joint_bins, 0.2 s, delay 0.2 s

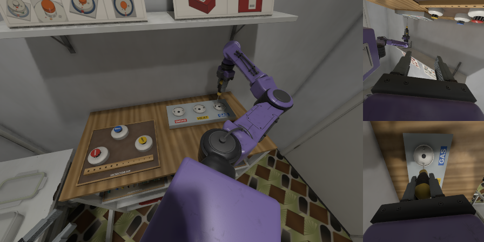R joints 89 120 102 76 -48 -125 -49, 168 -762 212, 1 -1 -100, -76 65 -1, 30. L joints 79 74 76 122 14 -47 -103, 396 81 193, 0 -100 -6, 100 0 -1, 60. Torso joints 803. Base. Head -62 49. Camera 86 -69 646, 30 -58 -76, -89 -46 0

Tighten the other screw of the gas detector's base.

108 131 133 128 134 142 197 56 128 128 128 128 128 128 128 164 128 128 128 128 128 128
